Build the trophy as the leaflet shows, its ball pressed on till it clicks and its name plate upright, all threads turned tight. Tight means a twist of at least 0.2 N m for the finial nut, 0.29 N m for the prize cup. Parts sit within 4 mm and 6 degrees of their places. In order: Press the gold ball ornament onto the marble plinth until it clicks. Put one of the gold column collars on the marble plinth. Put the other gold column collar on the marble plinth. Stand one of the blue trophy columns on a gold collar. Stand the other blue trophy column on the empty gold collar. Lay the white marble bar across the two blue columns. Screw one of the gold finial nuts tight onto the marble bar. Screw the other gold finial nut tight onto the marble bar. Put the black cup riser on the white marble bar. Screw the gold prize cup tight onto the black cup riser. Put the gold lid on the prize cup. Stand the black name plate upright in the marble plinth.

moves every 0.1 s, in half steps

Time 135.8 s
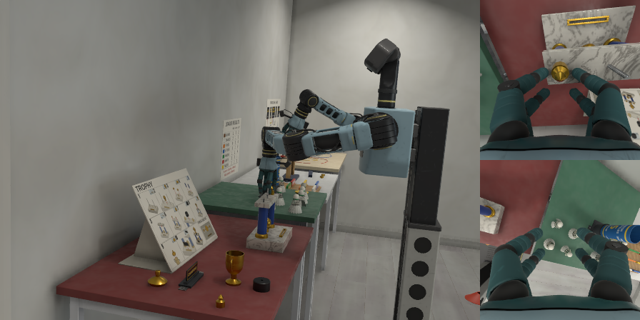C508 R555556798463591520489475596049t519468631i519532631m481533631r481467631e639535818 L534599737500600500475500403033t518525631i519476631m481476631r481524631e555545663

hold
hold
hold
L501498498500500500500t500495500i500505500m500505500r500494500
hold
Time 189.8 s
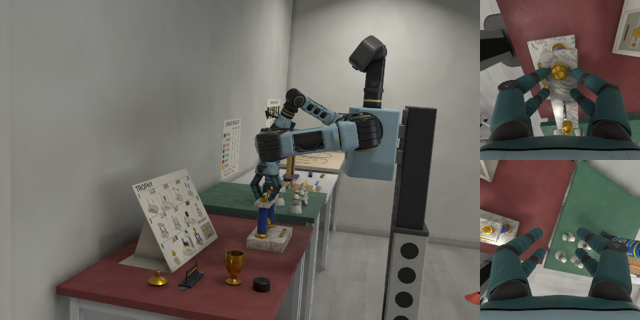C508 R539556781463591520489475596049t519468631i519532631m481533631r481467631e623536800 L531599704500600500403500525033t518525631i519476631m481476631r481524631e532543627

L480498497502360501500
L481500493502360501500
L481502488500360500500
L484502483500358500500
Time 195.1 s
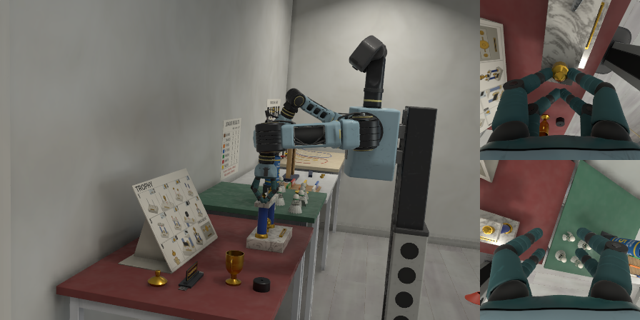C508 R538556781463591520489475596049t519468631i519532631m481533631r481467631e623536800 L530600694500600500600500490017t519517630i519483630m481496630r481505630e530535618

L487496502500586500500
L489496503500572500500
L492496505500562500500
L493496503502554501500
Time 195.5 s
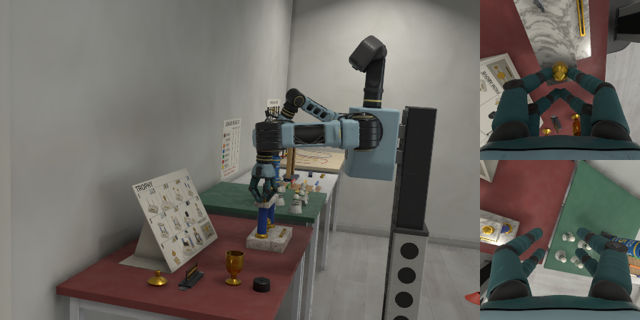C508 R538556781463591520489475596049t519468631i519532631m481533631r481467631e623536800 L528600695500600499586500450017t519517630i519483630m481496630r481505630e530535619

L495496504502548501500
L495498504501542498500
L498496503501532498500
hold
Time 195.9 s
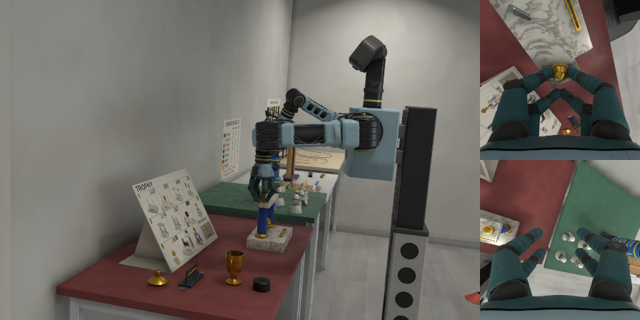C508 R538556781463591520489475596049t519468631i519532631m481533631r481467631e623536800 L527600695500600500573500431017t520517630i519483630m481496630r481505630e530534620

hold
hold
L501496498500502500500
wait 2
Lt499486494i501521490m500520488r500480488
Lt499500500i500499500m500501500r500501500
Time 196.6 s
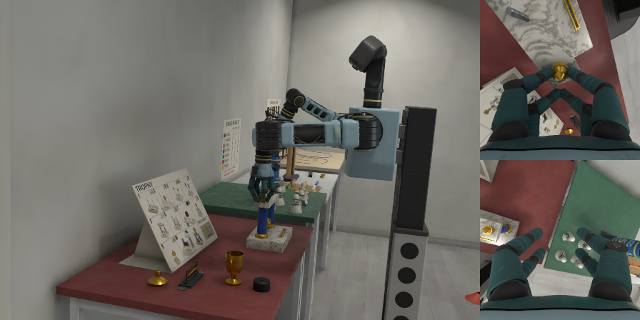C508 R539556781463591520489475596049t519468631i519532631m481533631r481467631e623536800 L527600696500600499572500430018t520517630i519483630m481495630r481506630e530534620

Lt500502500i500498500m500498500r500502500
Lt500504500i500496500m500496500r500504500
Lt500510500i500490500m500484500r500515500
L501500498t499525500i500476500m500470500r500529500
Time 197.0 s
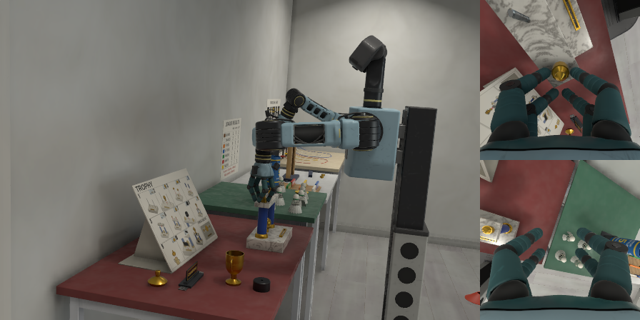C508 R539556781463591520489475596049t519468631i519532631m481533631r481467631e623536800 L527599696500600500571500430032t519525631i519476631m481487631r481514631e530534620

Lt499522500i500480500m500470500r500529500
Lt499511500i500487500m500478500
hold
hold
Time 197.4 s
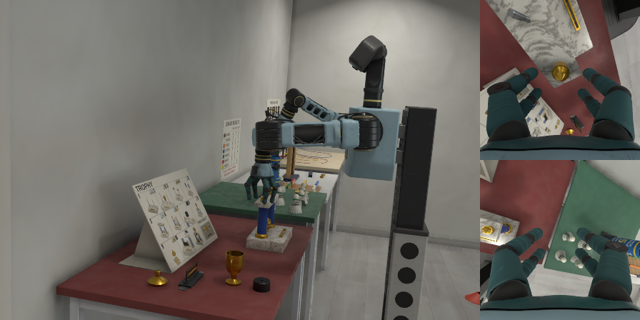C508 R539556781463591520489475596049t519468631i519532631m481533631r481467631e623536800 L527599696500600500571500430064t518541631i519460631m481462631r481539631e530534620

L502490497
L502474497
L500462493502492501500
L498456485504476505500
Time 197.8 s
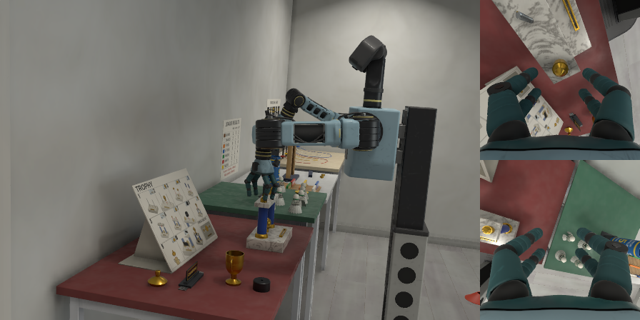C508 R538556781463591520489475596049t519468631i519532631m481533631r481467631e623536800 L527595695500600500573500432064t518540631i519460631m481461631r481539631e529533619

L490468459507452507500
L480492422511428509500
L473516389514416508500
L473530373514414508500
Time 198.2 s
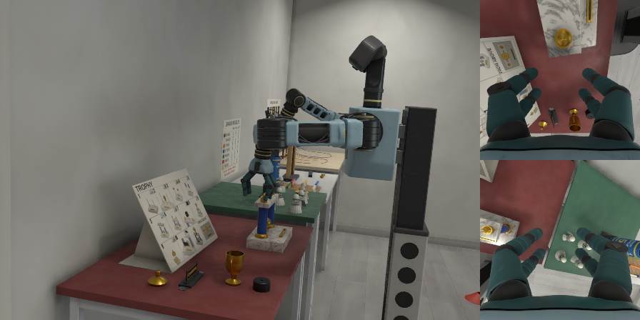C508 R538556781463591520489475596049t519468631i519532631m481533631r481467631e623536800 L523594682493600506594508467064t518540631i519460631m481461631r481539631e530532606

L476534368515418507500
L480536370516422505500
L484536370517426503500
L488536368517428503500
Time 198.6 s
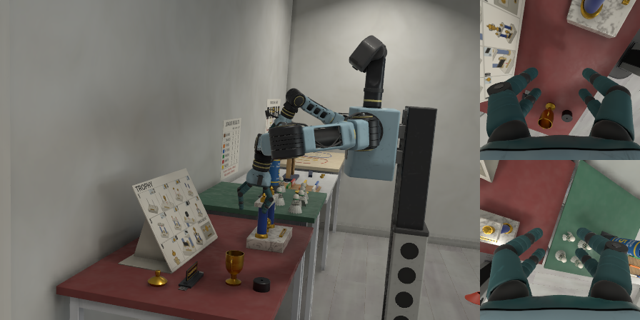C508 R538556781463591520489475596049t519468631i519532631m481533631r481467631e623536800 L519600660486598511598512514064t518540631i519460631m481461631r481539631e539534582

L493534366517428503500
L496534366520428503500
L502532367521426501500
L510532367523426500500
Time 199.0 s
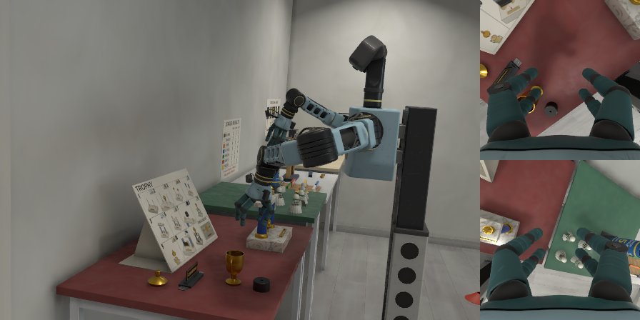C508 R538556780463591520489475596049t519468631i519532631m481533631r481467631e623536800 L519606637479597515582509556064t518540631i519460631m481461631r481539631e557535562

L519532368525424501500
L527534369528422501500
L533540375529422502500
L538548385530422505500e619468468
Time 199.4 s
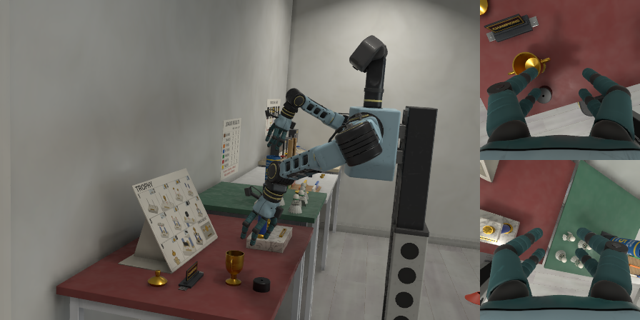C508 R539556780463591520489475596049t519468631i519532631m481533631r481467631e623536800 L523613615470593520547497588064t518540631i519460631m481461631r481539631e581530550

Re492510497 L534566403523438505500e583482483
L520584426512466507500
L505588447497496508500
L497578463484522507500
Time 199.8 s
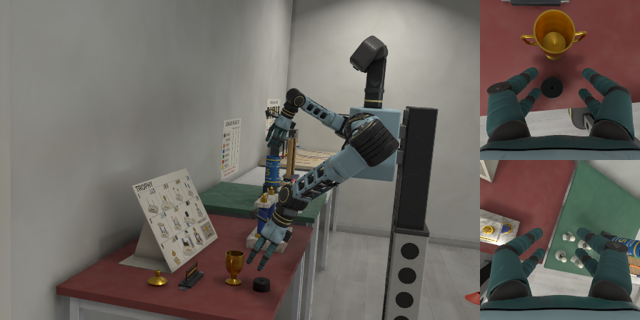C508 R539556780463591520489475596049t519468631i519532631m481533631r481467631e622537800 L526627602462590519531493595064t518540631i519460631m481461631r481539631e589528549

L496554476482528503500
L498528487487520502500
hold
hold
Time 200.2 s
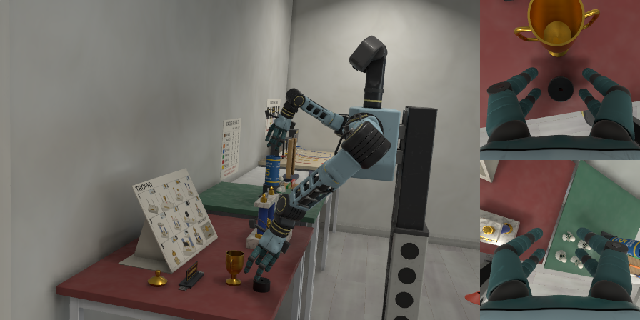C508 R538556780463591520489474596049t519468631i519532631m481533631r481467631e622537800 L526632600463591517541500591064t518540631i519460631m481461631r481539631e585530549

L502498501
hold
hold
hold
L501498503
